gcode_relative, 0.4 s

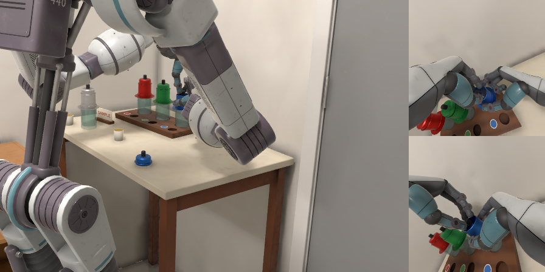R 797 211 113, 33 91 -25, 94 -34 0, 30, tips 22 22 153, 23 90 155, 9 56 79. L 795 217 164, -1 -1 -100, -97 24 1, 14, tips 21 -41 153, 34 -75 154, 9 -76 155. Base. Camera -803 -813 581, 82 48 -30, 51 -86 4

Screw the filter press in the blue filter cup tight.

T1 G91 G1 X0.0 Y0.0 Z0.0 A0.0 B0.0 C0.0 S14.8
T2 G91 G1 X-0.3 Y-0.7 Z-2.4 A0.1 B-0.3 C44.6 S14.1
